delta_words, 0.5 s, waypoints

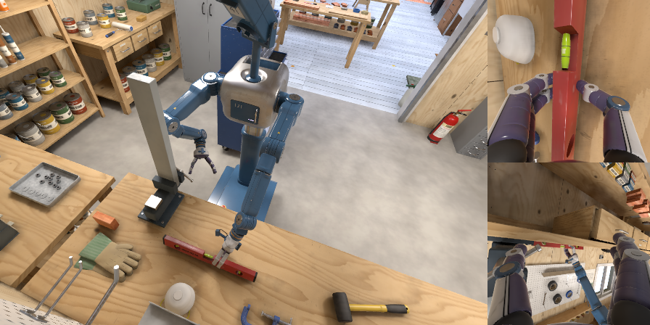R -164 1106 876, 17 40 -90, 94 20 26, 126, tips 0 -75 146, 12 74 147, -12 74 147. L -32 1068 347, -45 77 -44, 27 59 76, 21, tips 0 19 145, 12 -19 146, -12 -17 145. Camera 1098, 6 75 66, 100 -7 0

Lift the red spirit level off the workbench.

R right 0 close 1t500501500i500500500m500500500 L left 1 away 2 tipaway 0 close 16t500483493i500515495m500511496
